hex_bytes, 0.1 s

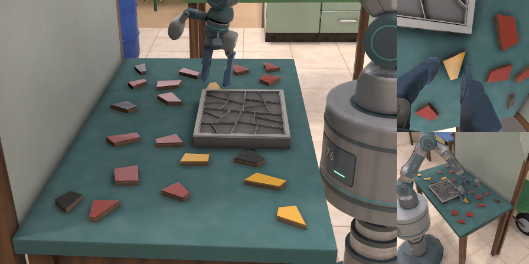R 13 564 1473, -19 98 6, -94 -20 28, 49. Base. Camera 604, -1 45 89, 100 2 0

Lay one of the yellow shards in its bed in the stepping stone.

8097FC820800800800748800800800
